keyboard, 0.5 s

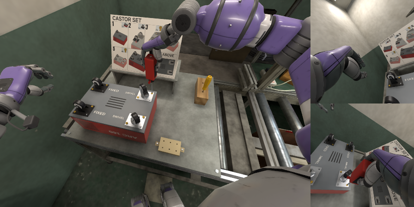R -19 311 428, -6 100 -4, -83 -3 55, 35, tips 10 20 124, 24 69 126, 6 72 126, -11 44 56. L -362 275 297, -8 71 70, 9 71 -70, 17, tips 15 -31 124, 21 -63 125, 4 -63 126, -13 -64 121. Base. Head -17 53. Camera 636, 0 80 60, 100 0 0

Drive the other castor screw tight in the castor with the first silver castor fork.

R> a2 w2 q19 x13 thumb -8 -27 13 index 2 11 4 middle 0 13 6
